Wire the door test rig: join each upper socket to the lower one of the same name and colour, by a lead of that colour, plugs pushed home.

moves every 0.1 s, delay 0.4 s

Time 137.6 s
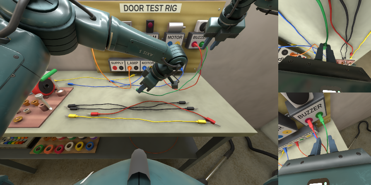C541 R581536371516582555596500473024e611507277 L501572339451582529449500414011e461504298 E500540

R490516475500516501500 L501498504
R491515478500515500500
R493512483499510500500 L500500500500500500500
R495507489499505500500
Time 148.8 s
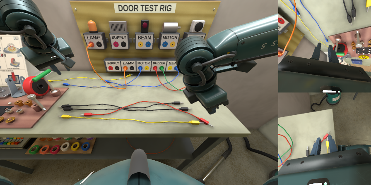C541 R558564301557582506511500401024e595494280 L418546338466582547432512428024e381506263 E500540

R498507500500503500500 L461495485497492503500
R499506500501502500500 L469496488498494502500
R500505500 L478497492498496501500
R500504500500501500500 L485498494499498501500
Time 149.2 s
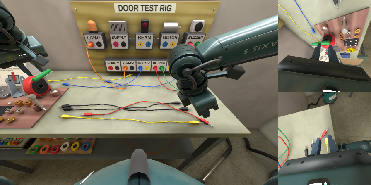C541 R555568301557582502504500400024e592494284 L398543331456582536443505418024e374513254 E500540

R500504500 L492499497
hold
R500501500
hold
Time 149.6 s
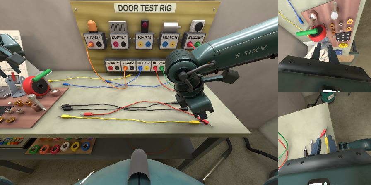C541 R555571301557582501501500400024e591495285 L385542325451582529450501413024e371519250 E500540

hold
hold
hold
hold
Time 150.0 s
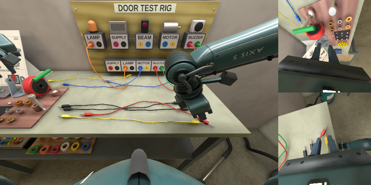C541 R555572301557582500500500400024e590496286 L382541324450582528451500413024e370520249 E500540

hold
L500499501
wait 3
R501508500
R501516500e497504505
R501520500e496505507
R501520500
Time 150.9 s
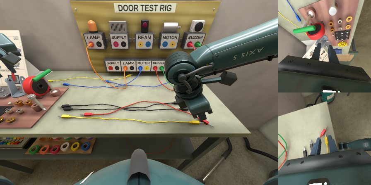C541 R555572301557582500500500400024e590496286 L382541324450582528451500413024e370520249 E500540

R501518500
R500515500
R500511500
R500507500
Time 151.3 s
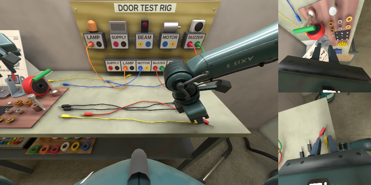C541 R555578301557582500500500400024e589497288 L382541324450582528451500413024e370520249 E500540

hold
hold
R500503500500500501476
hold
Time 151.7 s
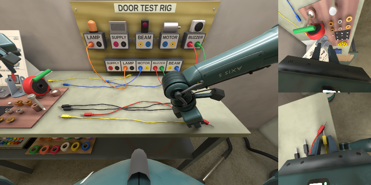C541 R555584300557582500500500400024e588501291 L382541324450582528451500413024e370520249 E500540

hold
hold
hold
hold
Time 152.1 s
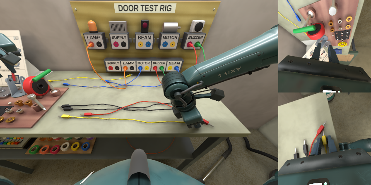C541 R555584300558582500500499400017e588501292 L382541324450582528451500413024e370520249 E500540

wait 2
R499492504501498500500 L498496506500499500500
R497480506501495500500 L495490511500498500500
R496474513500489500500 L492483516500496500500
R496474521500484500500 L490479520501495500500
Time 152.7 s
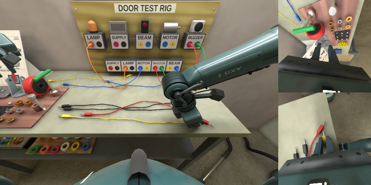C541 R555584300557582499500499400011e588501292 L382541324450582528451500413024e370520249 E500540

R497478528500482500500e503492492 L488477526501494500500e514477516
R498481531500481500500e504494493 L486477528501493500500
R498484533500480500500 L484477529502493500500
R498487533500480500500 L484481531502494500500
